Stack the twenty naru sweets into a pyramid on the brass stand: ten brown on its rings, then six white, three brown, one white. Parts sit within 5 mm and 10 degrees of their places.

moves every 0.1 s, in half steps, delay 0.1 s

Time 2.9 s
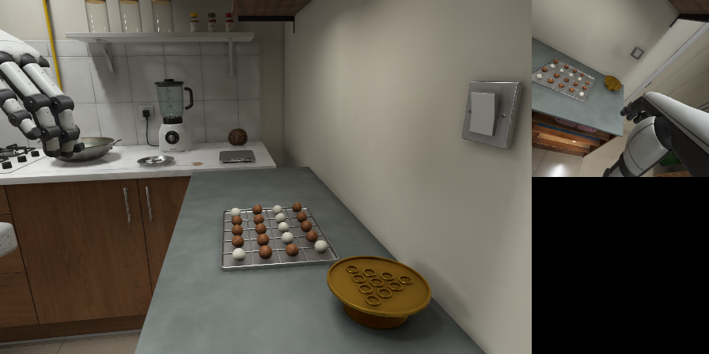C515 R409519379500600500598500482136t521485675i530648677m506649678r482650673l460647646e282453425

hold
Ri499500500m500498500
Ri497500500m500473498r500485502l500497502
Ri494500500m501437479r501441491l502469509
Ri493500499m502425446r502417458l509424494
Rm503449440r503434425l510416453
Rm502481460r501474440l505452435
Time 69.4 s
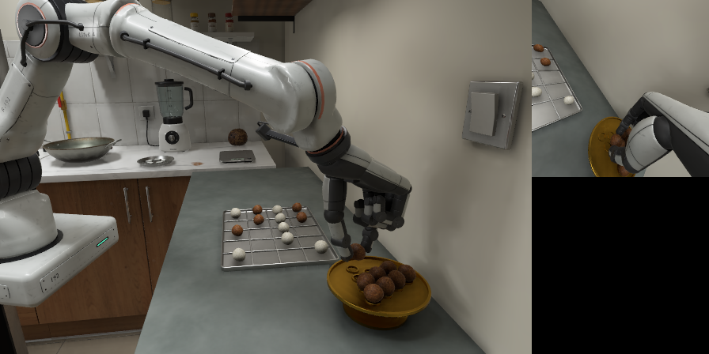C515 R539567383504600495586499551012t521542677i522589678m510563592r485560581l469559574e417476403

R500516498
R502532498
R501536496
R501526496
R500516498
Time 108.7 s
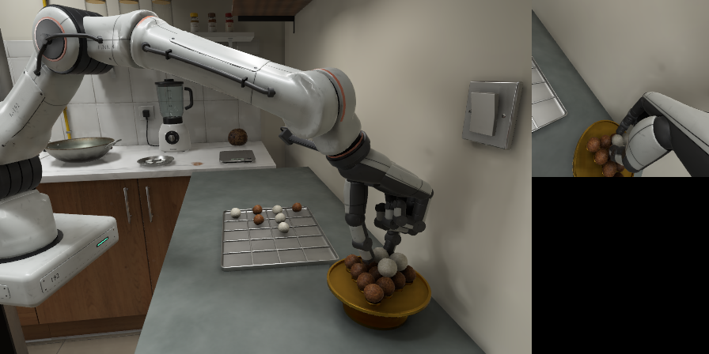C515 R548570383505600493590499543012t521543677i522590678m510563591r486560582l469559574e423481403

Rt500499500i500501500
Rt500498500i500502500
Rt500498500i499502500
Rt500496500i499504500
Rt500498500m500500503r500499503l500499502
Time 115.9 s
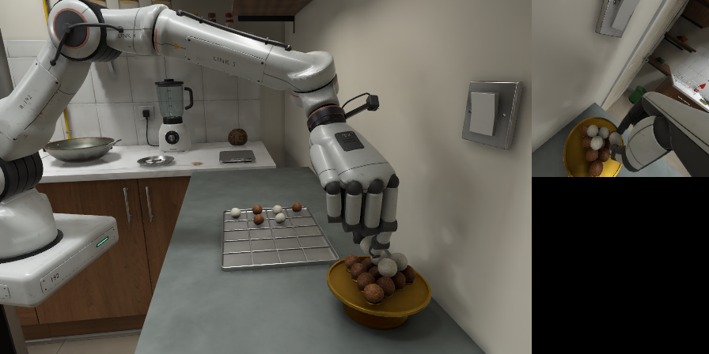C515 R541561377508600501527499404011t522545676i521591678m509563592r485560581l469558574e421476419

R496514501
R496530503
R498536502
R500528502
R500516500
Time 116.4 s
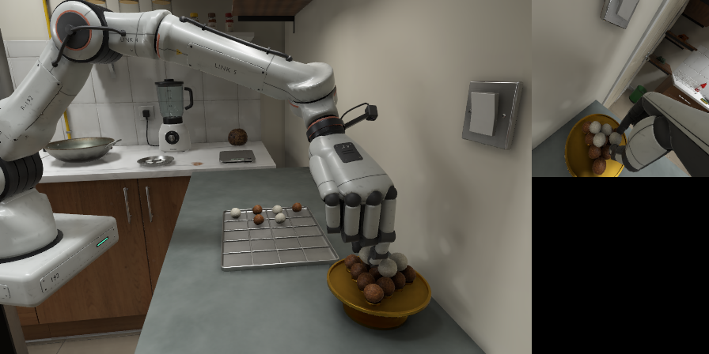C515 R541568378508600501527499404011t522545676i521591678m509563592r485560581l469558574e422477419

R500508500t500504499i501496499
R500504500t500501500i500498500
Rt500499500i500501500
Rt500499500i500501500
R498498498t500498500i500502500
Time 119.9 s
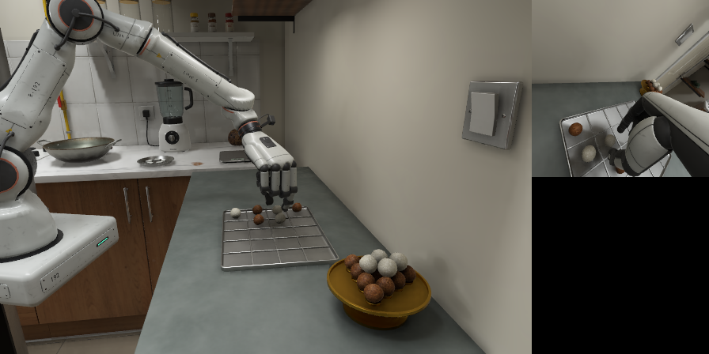C515 R508579469500600500566500425021t521537676i521597678m509562605r486557594l470555584e401465447

R499510496
R505530491
R507540489
R503534492
R499520496t500505500i500494500
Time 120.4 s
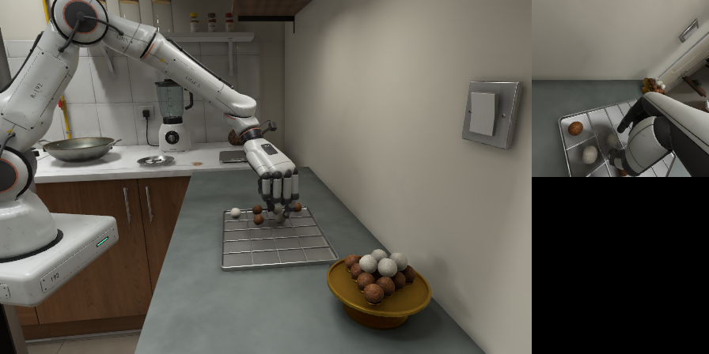C515 R509585467499600500566501425021t521537676i521597678m509562605r486557594l470555584e405467448

R499512496
R499506496i500494500
Rt500504500i500494500
Ri501494500
Rt500501500i500497499
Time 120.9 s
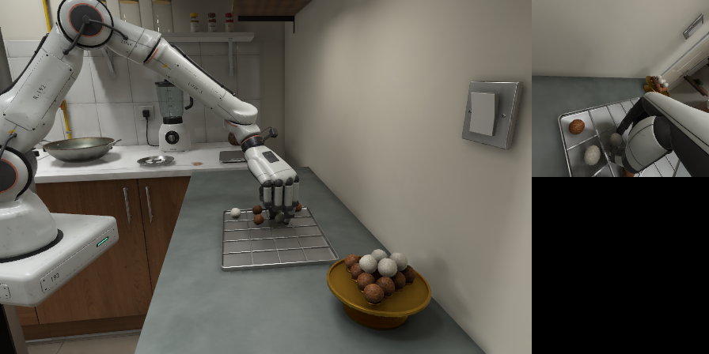C515 R509588467500600500566500425012t521542677i521590679m509562605r486557594l470555584e406468449

Rt501505499i501494498m500500497r500500497l501500498
R498490498t501506498i501494498m500499495r500500496l501501496
R497478496t501508498i501493498m500500495r500500496
R503464479500498498500m500500495r500500496l501501496
R514460452500496500500m500500495r500500496l500501497
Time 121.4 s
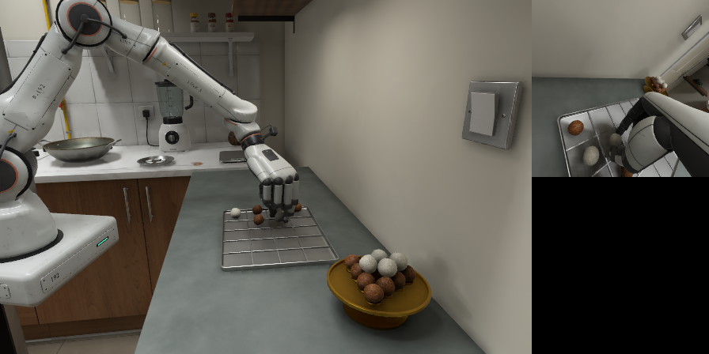C515 R509585466500600500566500425012t521542677i522588678m509562600r486557590l470556581e404466447

R522460426502492500500m500500496r500501496l500501497
R529462413502490500500m500500496r500501496l500501497
R530462407502488498500m500501496r500501496l500501497
R530462405502488498500
R527464403500488498500m499501498r500502498l500500498
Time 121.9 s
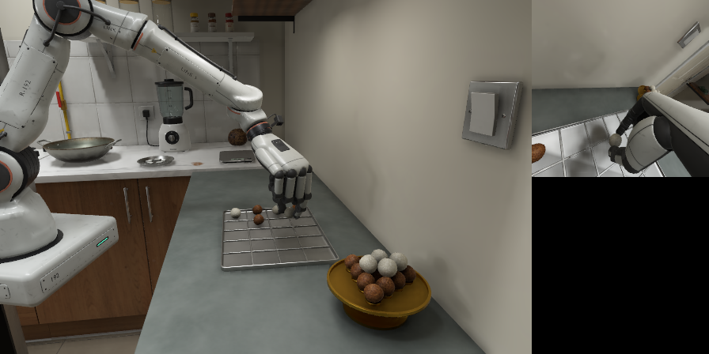C515 R517575445500600502573501431012t521542677i522588678m510563593r486558583l469558575e401462436

R529466403500488498500
R529468403502488498500
R529470401502488498500
R529472401499488496500
R529472403499490496500
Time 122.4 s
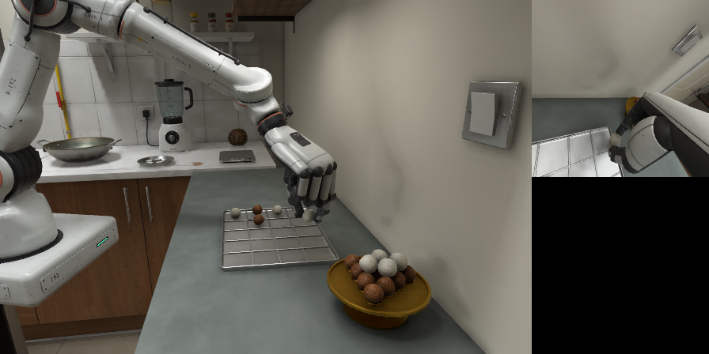C515 R525567419500600503580502440012t521542677i522588678m509563592r486560582l469558574e400461427

R531472401501490496500
R529476401502488498500
R529478399500488498500
R531480401499488496500
R531484401501488496500
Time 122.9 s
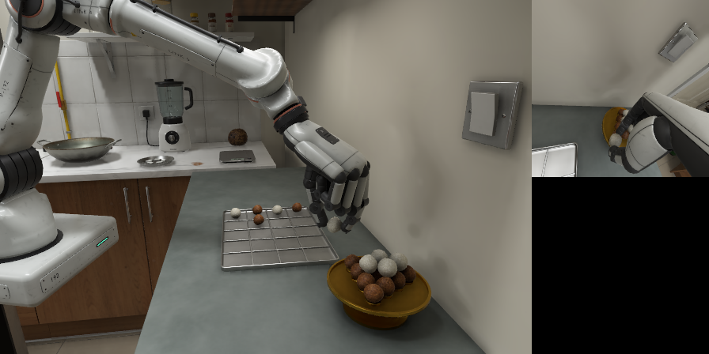C515 R534561393501600505586501450012t521542677i522588678m509563592r486560582l469558574e406464417

R531490401502488498500
R527496414500490498500
R519502435499492496500
R511504458
R505506475500498498500
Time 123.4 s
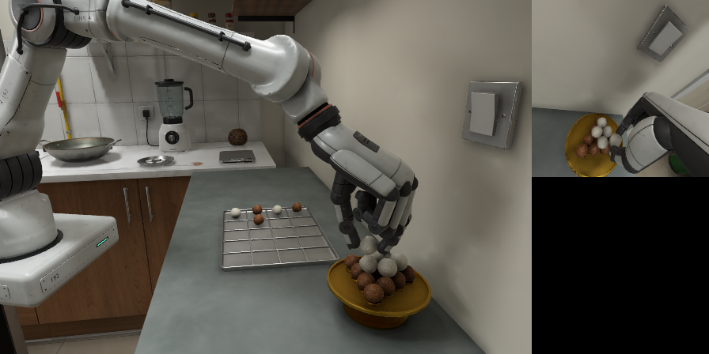C515 R542560371502600506591501459012t521542677i522588678m509563592r486560582l469558574e413471408

R503506490500498498500
hold
R498498500
hold
hold
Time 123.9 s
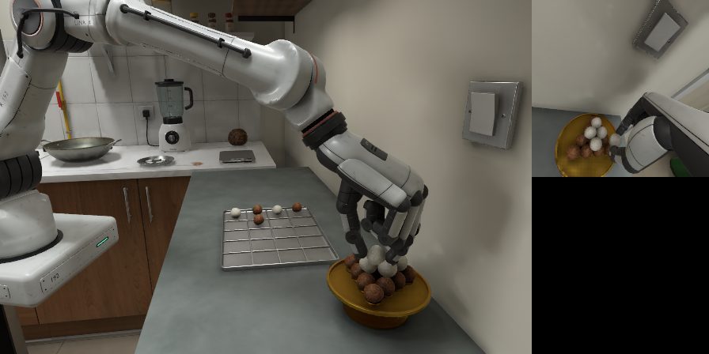C515 R542561368502600506591500460012t521542677i522588678m509563592r486560582l469558574e413472407

hold
hold
R498498502
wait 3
R498516502
R501532504
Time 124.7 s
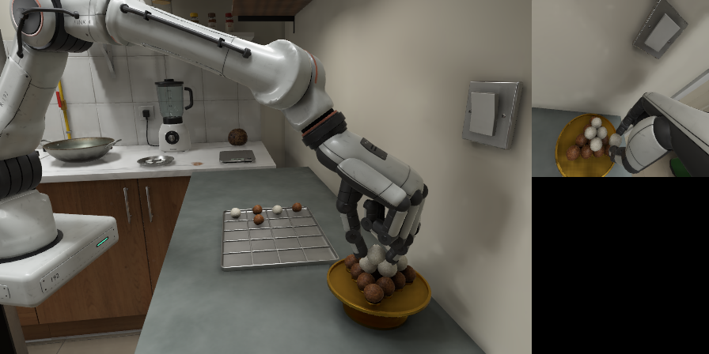C515 R542562369503600506591500459012t521542677i522588678m509563592r486560582l469558574e414472407

R501536504
R501528504
R499518504
R499510504t501506499i501495499
R498504502t500502500i500498500
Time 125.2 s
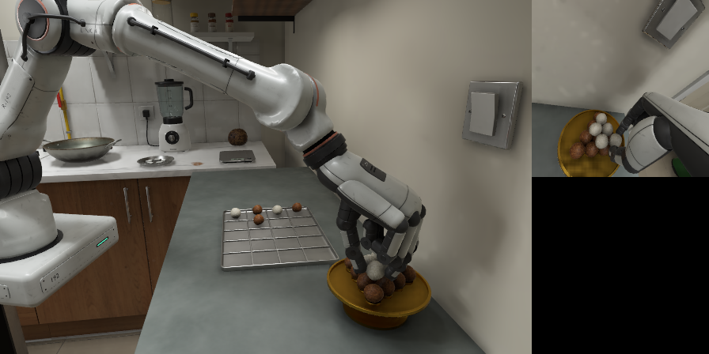C515 R543570370503600506591500459012t521542677i522588678m509563592r486560582l469558574e416473407

Rt500499500i500501500
R498500500
Rt500498500i500502500
Rt500498500i499502500
Rt500497500i499503500
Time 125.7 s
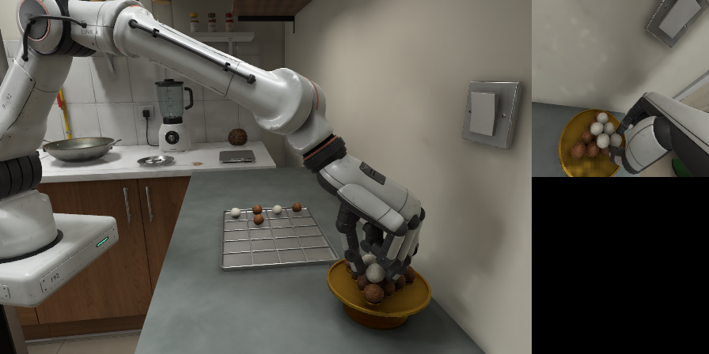C515 R543570370503600506591500459016t521540677i522590679m509563592r486560582l469558574e416474407

Rt500499500i499504500m500500503r500499503l500499502
R498490500t500499500i500504500m500501505r500500505
R498476500t500498500i500504500m500501506r500499506l501498507
R494462513m500499509r499500505
R485458536m500497506
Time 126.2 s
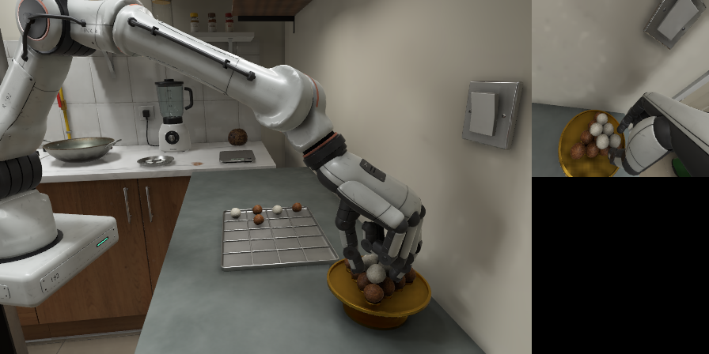C515 R543567370503600506591500459022t521537677i521597679m509564598r486559588l469556579e414472407

R477464566498500500500m500499505r500500503l500500502
R469482587m500500503r500500503l500500503
R467496601
R465504604498500502500r500499502l501500502
R465508602
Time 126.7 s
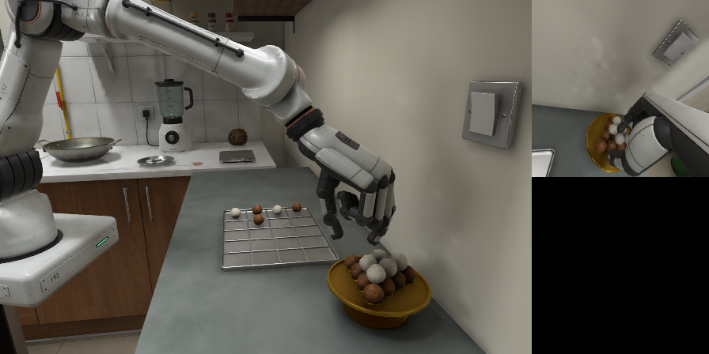C515 R536562391503600505591499459022t521536677i521597679m509561605r486559592l469556584e405464417

R465510602r500499501
R463512602500498502500
R463514602
R463516602500500502500
R465516602498500502500
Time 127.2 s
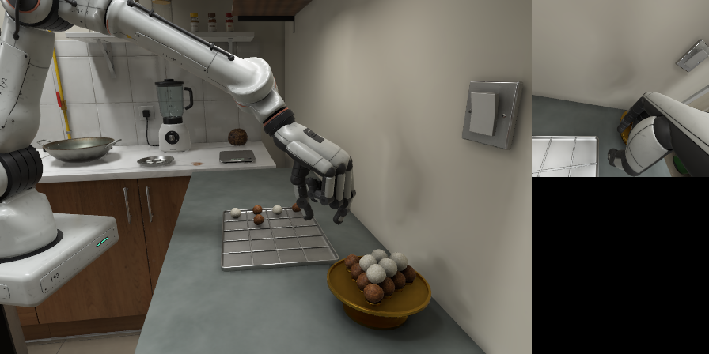C515 R527565418503600503591499460022t521536677i521597679m509562605r486558594l470556584e397460426

R465518602
R465518602
R465518598500500502500
R465518600
R465520600501498504500
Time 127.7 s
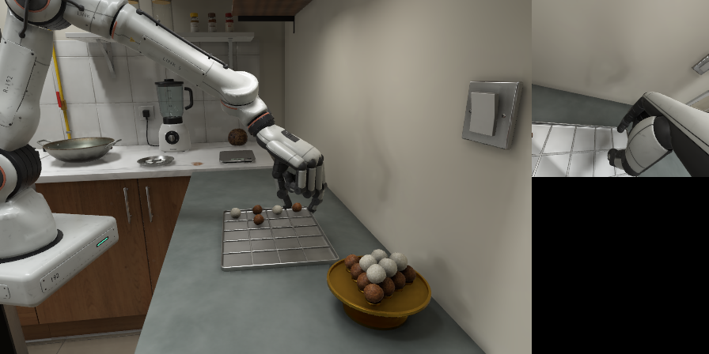C515 R518570446502600501591499459022t521536677i521597679m509562605r486558594l470556584e395459434

R465520600
R465522600500500502500
R465522598
R467518587500498502500
R475514568500498502500
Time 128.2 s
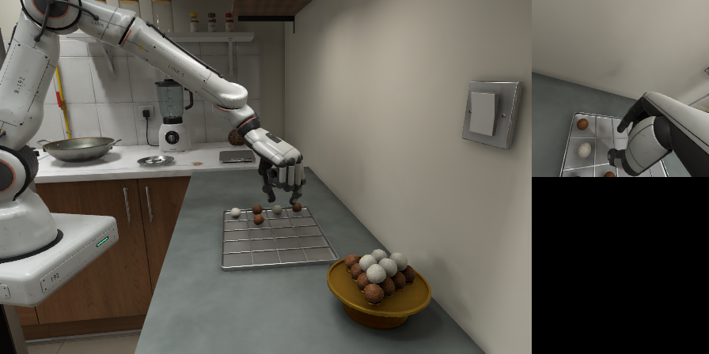C515 R509577473501600500591499459022t521536677i521597679m509562605r486558594l470556584e396461443

R482510547
R490506528
R494502513
R497500504
R498498500500500500500
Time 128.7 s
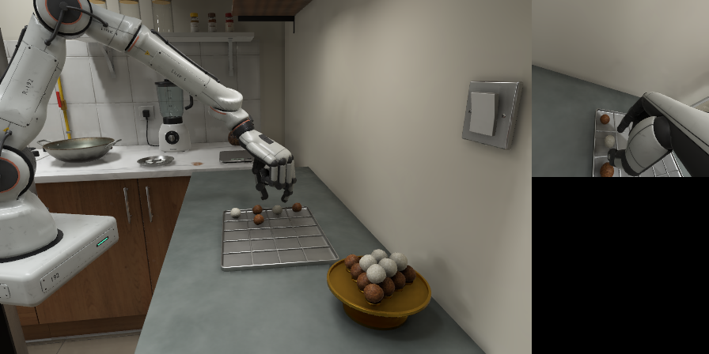C515 R506579483500600500592500460022t521536677i521597679m509562605r486558594l470556584e396462446

hold
hold
R504518497
R508538497
R508542497
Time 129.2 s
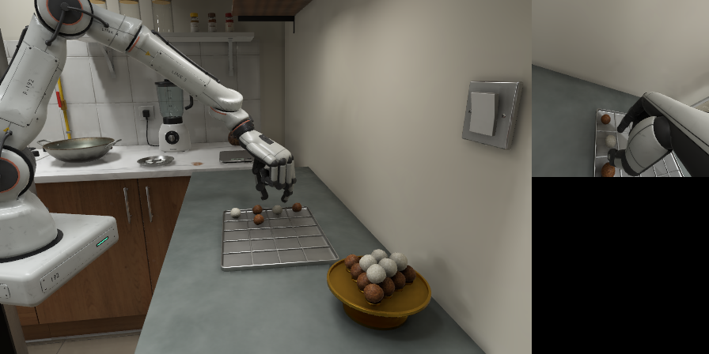C515 R507582483500600500592500460022t521536677i521597679m509562605r486558594l470556584e399464448

R504526497t501503500i500495500
R502514498t500506500i500493500
R500508498i500493500
R498502498t500505500i500492500
Rt500504500i500492500
